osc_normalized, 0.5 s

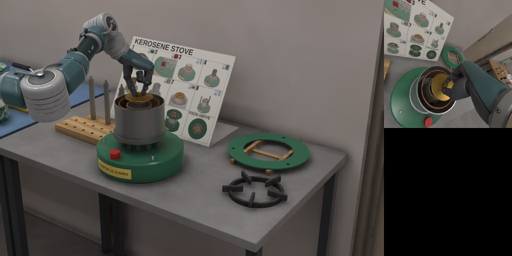R 495 -443 234, 1 -1 -100, 85 -52 1, 3, tips 15 33 124, 16 59 126, 7 45 63, -10 43 56, -22 42 51. Base. Camera -745 -1508 840, 75 53 -40, 58 -81 1

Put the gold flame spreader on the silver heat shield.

[0.003, 0.016, -0.069, 0.011, -0.009, 0.000, 1.00, 0.000, 0.000, 0.000, 0.000, 0.000, 0.000, 0.000, 0.000, 0.000, 0.000, 0.000, 0.000, 0.000, 0.000, 0.000, 0.000, 0.000, 0.000]
